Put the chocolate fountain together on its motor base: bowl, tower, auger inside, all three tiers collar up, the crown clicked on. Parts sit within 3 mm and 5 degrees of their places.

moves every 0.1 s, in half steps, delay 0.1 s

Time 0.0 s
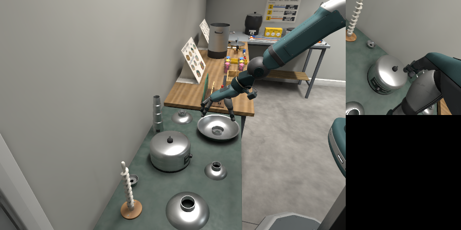C533 R545617433500600500405500531096t515488623i521606624m504606625e638508406

hold
R500496500
R500484500e500484500
R500468500e498466500
R500454500e500456500
R500446500e506454498
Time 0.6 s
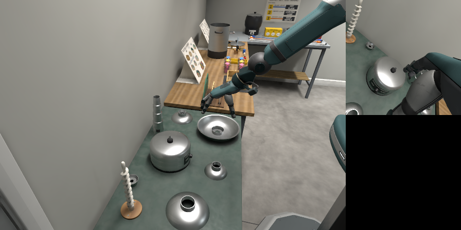C533 R545611433500600500405500531096t515488623i521606624m504606625e638502406

R500448500e506456498
R500456500e502458500
R500462500e498460500
R500460500e498458500
R500458500e498458500
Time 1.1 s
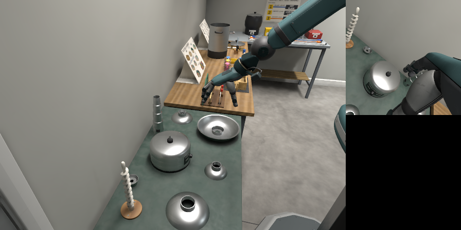C533 R545598433500600500405500531096t515488623i521606624m504606625e639490406

R500458500e500458500
R500464500e496460500
R500478500e492466503
R500492500
hold
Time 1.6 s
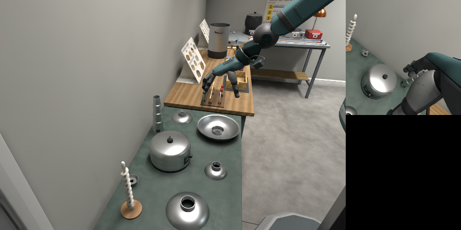C533 R545591433500600500405500531096t515488623i521606624m504606625e638482406

hold
hold
hold
B501500502
B506500512
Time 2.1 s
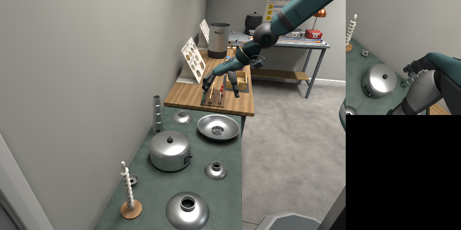C533 R545591433500600500405500531096t515488623i521606624m504606625e638481406

B515500527
B523501544
B530502556
R498500498 B535502565
B538502568
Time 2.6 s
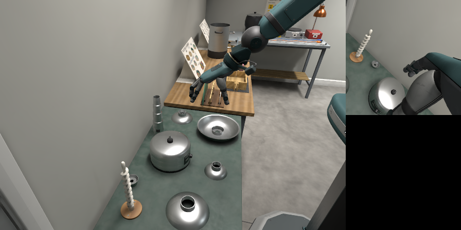C533 R528591412500600500401500515096t515488623i521606624m504606625e623481402

B539502571
R500500498 B537502570
B533502563
B528502553
R502498502 B521501539
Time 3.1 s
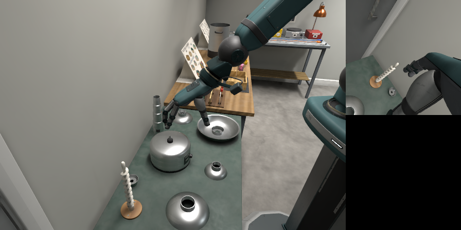C533 R509591378500600500400500490096t515488623i521606624m504606625e604481392

B513501523
R502500502
R504498504
R502498502
hold
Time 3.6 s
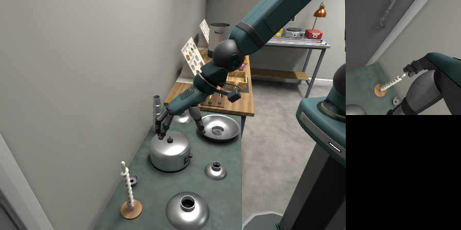C533 R507591373500600500401500487096t515488623i521606624m504606625e601481390

hold
hold
hold
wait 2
Ri501500500m501500500
Ri502500500m502500500
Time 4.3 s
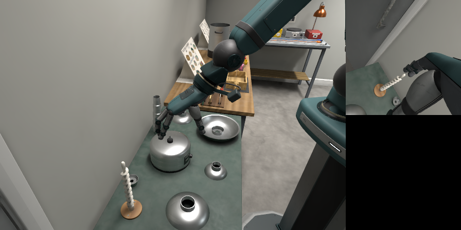C533 R506591373500600500401500487096t515488623i522605624m505606625e601481390

hold
hold
Ri501500500
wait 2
R497506516500504498500t500504501i500493501m500495500
R495512537500508498500
R495520559500514498500m500495500
R494526577500516496500t500503501i501500500m501500500
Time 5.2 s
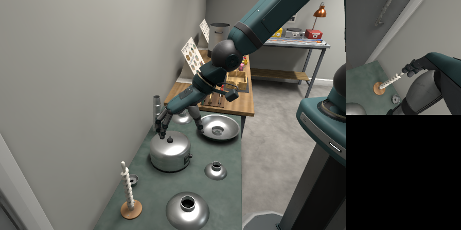C533 R506592376501600500401501490096t515491624i524600625m506603625e600482390

R496532591501520494500t500511502i500496501m500496500
R498536598499522494500t500503500i500499500m500497500
R503538604500522496500t500511502i499494501m500494501
R507536606500522496500t500521501i499489501m500489500
R513536605499522494500t500497499i500502500m500501500
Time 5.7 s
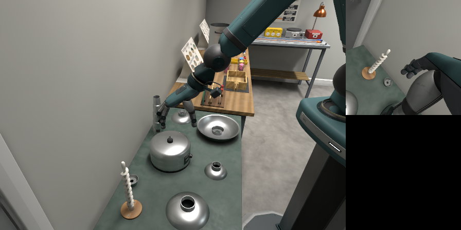C533 R505601399505600499400505508084t515498625i524596626m506598625e594485396

R517538603500522496500m500503499
R521540603500522496500
R525540602500522496500
R528538600500522496500m500501500
R532540600500522496500
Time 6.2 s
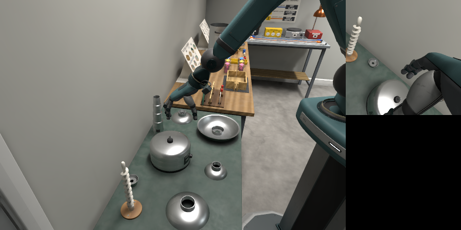C533 R509611425509600497405510529087t515496625i524598626m506598625e588489406

R536542597500522496500
R540542595500522498500
R544542593500522498500
R548544590500522498500
R552546588500522498500
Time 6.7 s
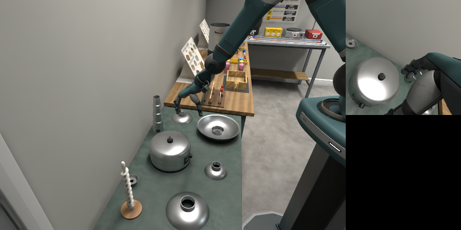C533 R519622450511599493413513547088t515496624i524598626m506598625e584494419

R553548586500522498500
R557548582500522500500
R559548579502522500500
R563550577502520500500
R564554573502520500500
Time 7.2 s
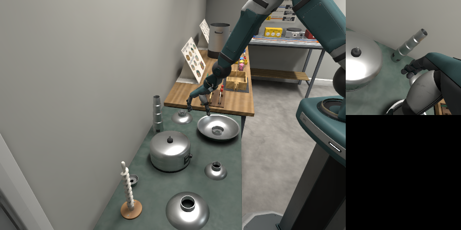C533 R532635471511599490425514564088t515496624i524598626m506598625e584502433

R564556569502520502500
R566558567502520502500
R567560563504520502500
R567564559506518503500
R563568555508518505500
